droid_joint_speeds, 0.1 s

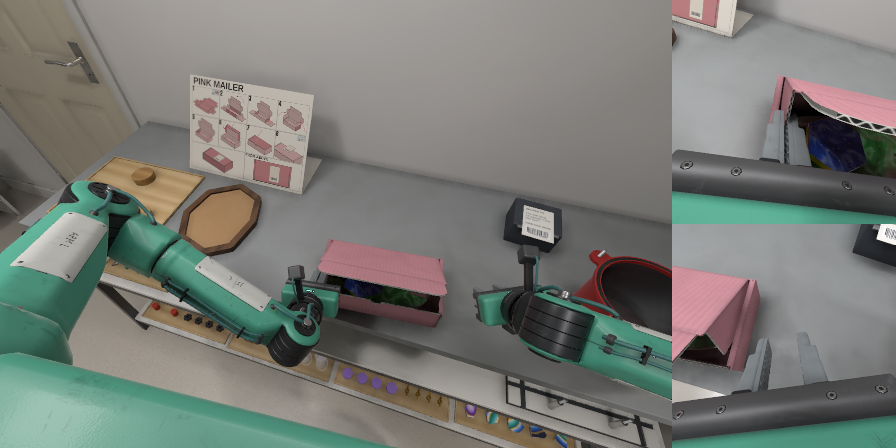R joints 50 59 -82 132 17 -69 63, 505 -215 948, 66 10 -75, 30 -95 14, 28. L joints 66 34 -122 121 -18 -91 119, 513 130 900, 92 0 -39, 1 -100 3, 2. Torso joints 736. Base. Head 12 49. Camera 131 16 1523, 64 14 -76, 21 -98 0

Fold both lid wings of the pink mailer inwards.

[0.92, -0.29, -0.14, -0.59, 2.01, -0.37, -1.47, 0.74, 0.01, 0.00, 0.00, 0.01, 0.00, 0.00, 0.00, 1.00, -0.004, 0.000, 0.000, 0.00, 0.00, 0.00]
